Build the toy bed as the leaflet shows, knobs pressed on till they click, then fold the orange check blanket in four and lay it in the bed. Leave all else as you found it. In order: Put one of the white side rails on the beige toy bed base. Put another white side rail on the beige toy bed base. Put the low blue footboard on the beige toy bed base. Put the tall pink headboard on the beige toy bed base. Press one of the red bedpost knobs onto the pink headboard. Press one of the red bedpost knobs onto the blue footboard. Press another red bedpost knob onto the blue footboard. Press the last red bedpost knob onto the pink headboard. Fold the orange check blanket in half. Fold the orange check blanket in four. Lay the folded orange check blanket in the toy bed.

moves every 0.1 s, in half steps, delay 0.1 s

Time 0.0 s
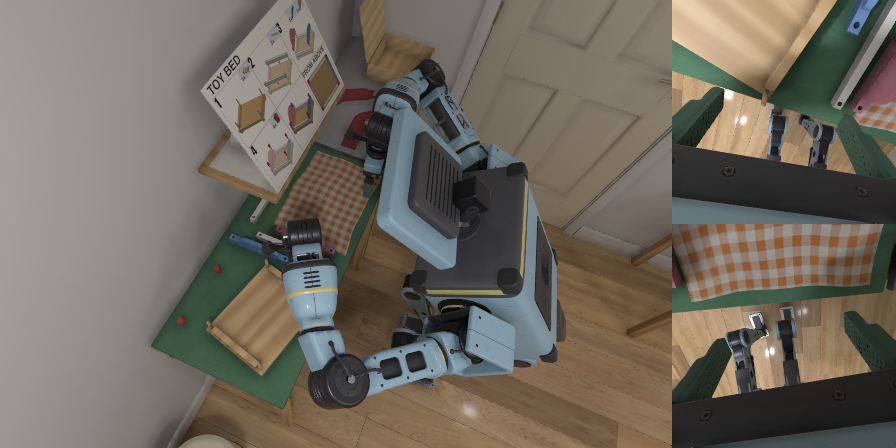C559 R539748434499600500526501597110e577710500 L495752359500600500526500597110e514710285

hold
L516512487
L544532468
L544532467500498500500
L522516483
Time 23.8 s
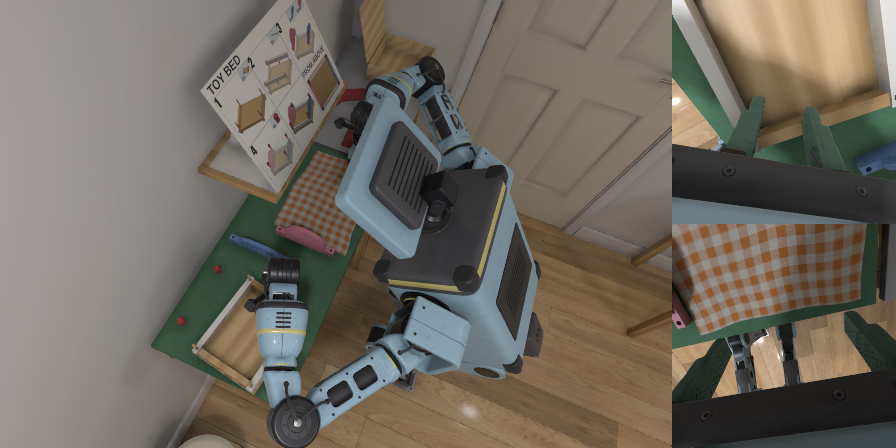C559 R530748443499600500539500592110e577710503 L476773346485599495463500593037e489729274

L491506583498538510500e466488570
L491506579499538508500
L492506575499536508500
L493508569501536509500
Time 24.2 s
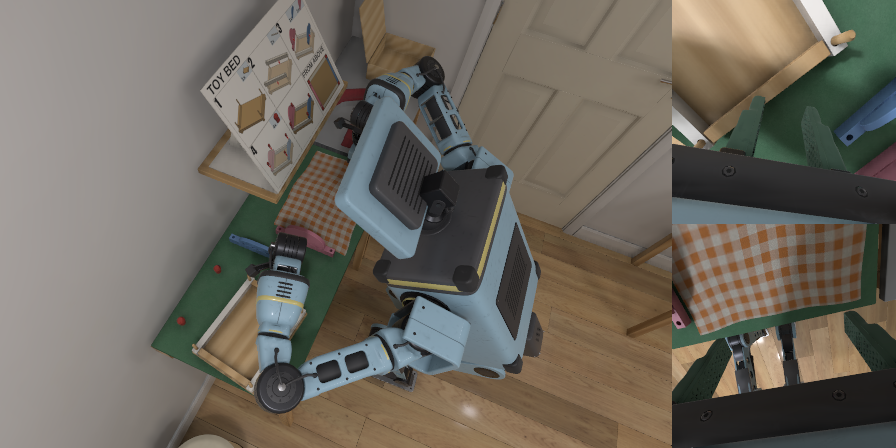C559 R530748443499600500539500592110e576710503 L474774362479598497487500599037e484728286

L493506562502538510500
L494506560502538510500
L495506563502538510500
L494506567502538510500e491500542
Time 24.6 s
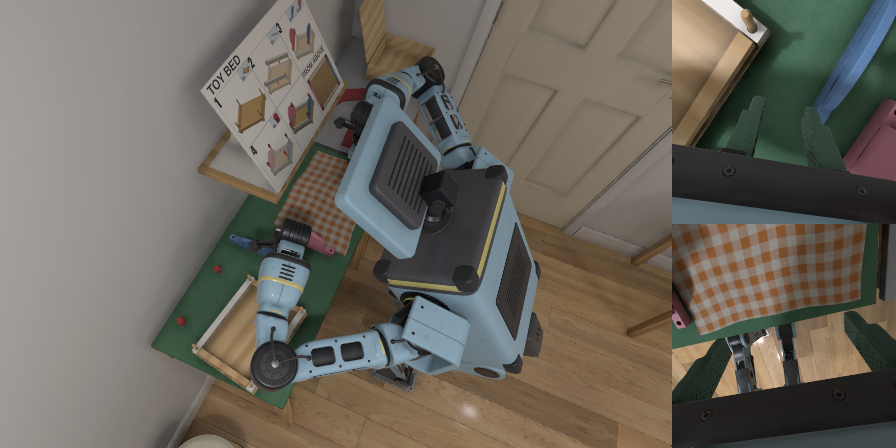C559 R530748443499600500539500592110e577710503 L473776378472596506519500598037e480729298

L493506562502534510500e493496536
L497504538501522507500e496500524
hold
L500500500
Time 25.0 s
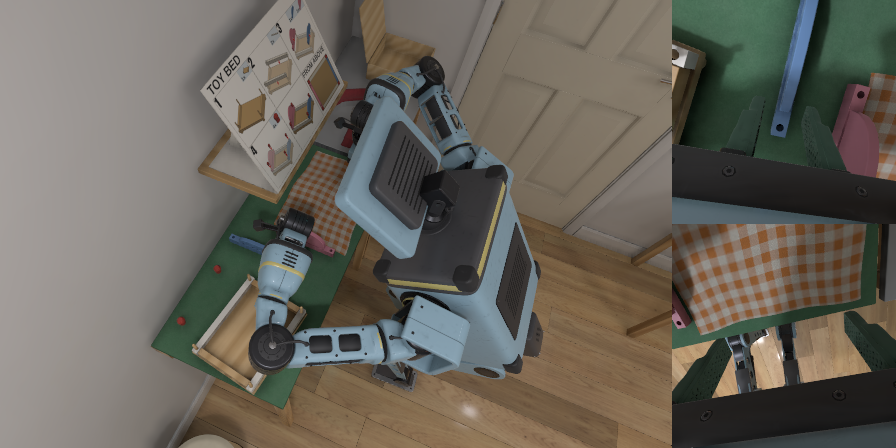C559 R530748443499600500539501592110e576710503 L472777388468594513538500592037e479729304

hold
L495500502
L472504514
L449510524
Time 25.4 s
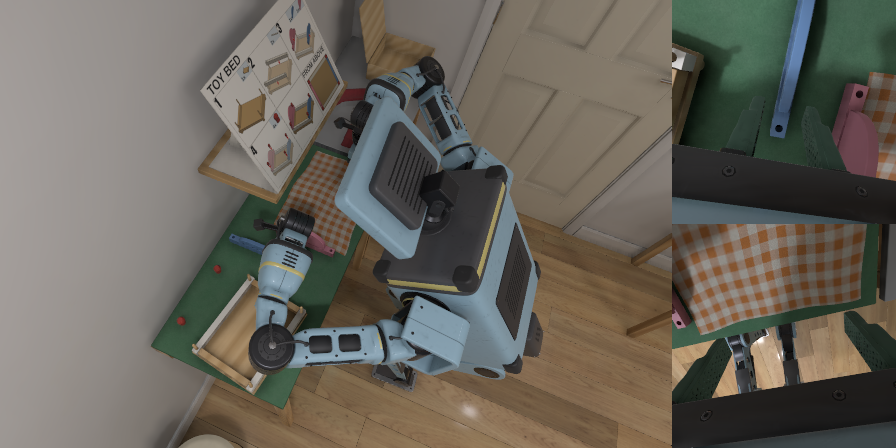C559 R530748443499600500539501592110e577710503 L472777388468594513538500592037e479729304

L443520526
L452526521
L463530515
L474530511e499508508
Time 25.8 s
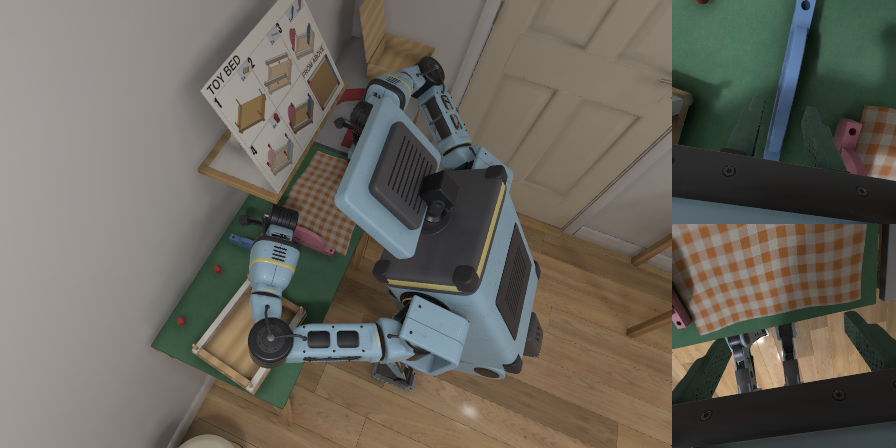C559 R530748443499600500539501592110e577710503 L461780393469594513538500592037e478732308

L487520505e500502506
hold
hold
L500500500500500500463
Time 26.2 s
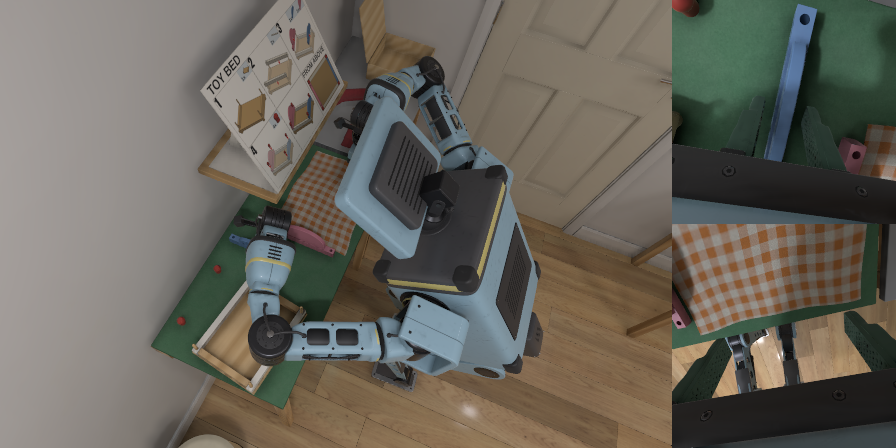C559 R530748443499600500539501592110e577710503 L457785395468594513538500592037e478733310

hold
hold
hold
hold
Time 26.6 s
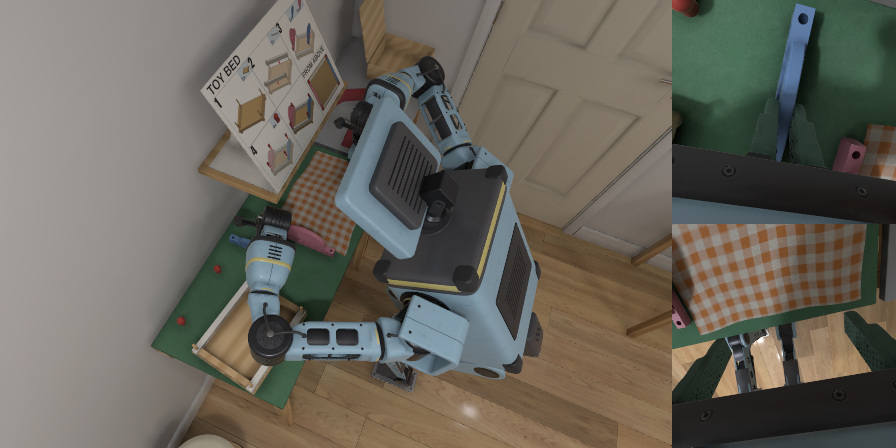C559 R530748443499600500539501592110e577710503 L457785395468594513538500592012e478733310

hold
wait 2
L500492500
L506484496
L537482474500502500500
